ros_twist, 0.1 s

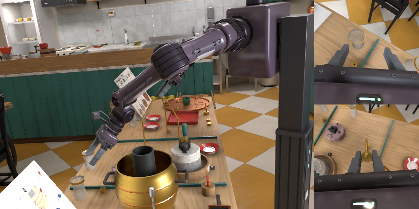R 464 139 261, 41 58 -71, 82 -57 0, 23. L 470 595 141, 37 60 -71, 85 -53 0, 80. Base. Camera -385 1242 651, 59 -75 -30, -80 -59 -10

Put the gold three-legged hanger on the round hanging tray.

right_twist: {linear: {x: 0.026, y: -0.072, z: 0.064}, angular: {x: -0.02, y: 0.03, z: -0.03}}
right_gripper: {position: 0.013}
left_twist: {linear: {x: 0.000, y: 0.000, z: 0.000}, angular: {x: 0.00, y: 0.00, z: 0.00}}
left_gripper: {position: 0.080}
cmd_vel: {linear: {x: 0.000, y: 0.000}, angular: {z: 0.00}}
